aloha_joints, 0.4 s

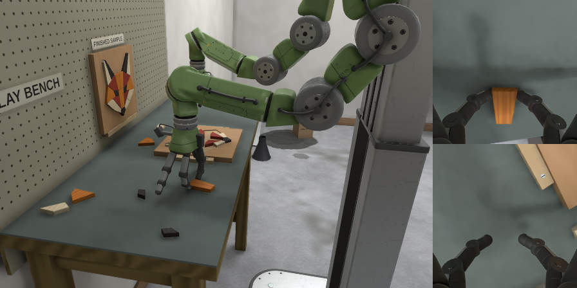R joints 19 5 27 79 123 144 48, 492 -334 65, 0 0 -100, 55 84 0, 126, tips 18 -104 128, 18 104 128, -18 26 147, -18 -26 147. L joints -7 -37 60 76 138 122 -139, 384 160 16, 0 0 -100, -23 -97 0, 126, tips 18 99 131, 18 -105 127, -18 -24 147, -18 24 147. Torso joints 796. Base. Camera 142 895 449, 20 -90 -39, -98 -22 0
[-0.119, -0.645, 1.040, 1.332, 2.406, 2.136, -2.418, 1.00, 0.018, 0.099, 0.131, 0.018, -0.105, 0.127, -0.018, -0.024, 0.147, -0.018, 0.024, 0.147, 0.323, 0.085, 0.478, 1.376, 2.151, 2.514, 0.835, 1.00, 0.018, -0.104, 0.128, 0.018, 0.104, 0.128, -0.018, 0.026, 0.147, -0.018, -0.026, 0.147, 0.796, 0.000, 0.000, 0.000]

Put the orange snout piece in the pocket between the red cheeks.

[-0.120, -0.653, 1.057, 1.336, 2.394, 2.157, -2.429, 1.00, 0.018, 0.098, 0.132, 0.018, -0.105, 0.127, -0.018, -0.016, 0.145, -0.018, 0.016, 0.145, 0.323, 0.085, 0.478, 1.376, 2.151, 2.514, 0.835, 1.00, 0.018, -0.104, 0.128, 0.018, 0.104, 0.127, -0.018, 0.026, 0.147, -0.018, -0.026, 0.146, 0.796, 0.000, 0.000, 0.000]
